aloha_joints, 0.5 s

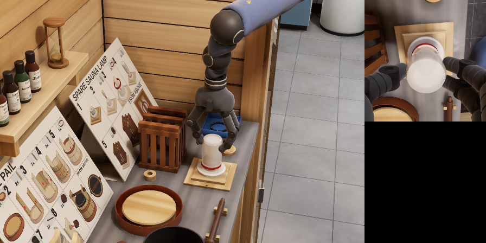R joints 118 31 -121 105 -68 19 -23, 763 -156 121, 0 1 -100, -100 -8 0, 48, tips 0 -36 176, 15 34 177, -15 34 178. Torso joints 534. Base. Camera 219 1205 1062, 36 -78 -52, -90 -43 2
[2.052, 0.537, -2.109, 1.832, -1.189, 0.324, -0.404, 0.31, 0.000, -0.036, 0.176, 0.015, 0.034, 0.177, -0.015, 0.034, 0.178, 0.534, 0.000, 0.000, 0.000]

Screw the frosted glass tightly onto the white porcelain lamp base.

[2.015, 0.550, -2.053, 1.820, -1.244, 0.310, 0.509, 0.22, 0.000, -0.016, 0.171, 0.015, 0.019, 0.174, -0.015, 0.019, 0.174, 0.533, 0.000, 0.000, 0.000]
